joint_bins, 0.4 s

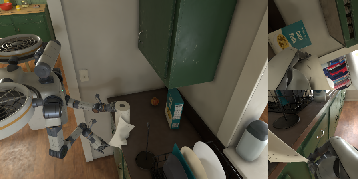R joints -8 12 -56 93 -53 -90 162, 322 -106 932, 67 7 -74, 11 -99 -1, 0, tips 17 48 119, 24 58 128, 5 38 121, -12 46 122, -28 88 110. L joints -2 12 -27 93 2 18 111, 467 -11 1176, 36 -87 32, -93 -37 4, 90, tips 14 7 123, 20 -101 126, 4 -95 127, -13 -97 123, -29 -106 101. Torso joints 808. Camera 249 -1013 2107, 23 76 -60, 96 -29 1

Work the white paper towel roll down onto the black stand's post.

128 128 128 128 128 128 128 0 128 128 128 128 128 128 128 128 128 128 128 128 128 128 128 128 128 128 128 128 128 128 201 128 128 128 128 128 128 128 128 128 128 128 128 128 128 128 128
